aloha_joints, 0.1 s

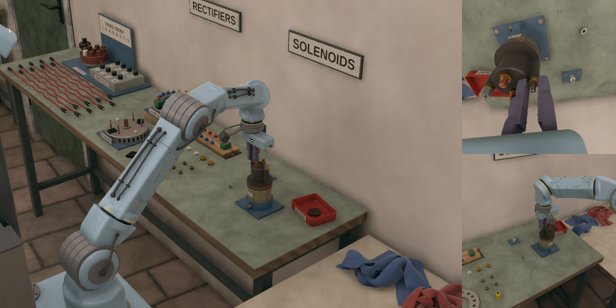R joints 0 42 22 69 -40 86 -4, 656 126 158, -1 0 -100, -2 100 0, 13. Torso joints 487. Camera -399 -1164 1080, 53 70 -48, 79 -61 -1
[-0.006, 0.733, 0.386, 1.206, -0.705, 1.495, -0.070, 0.18, 0.487]

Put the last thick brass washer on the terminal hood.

[-0.005, 0.734, 0.386, 1.207, -0.705, 1.493, -0.069, 0.39, 0.487]
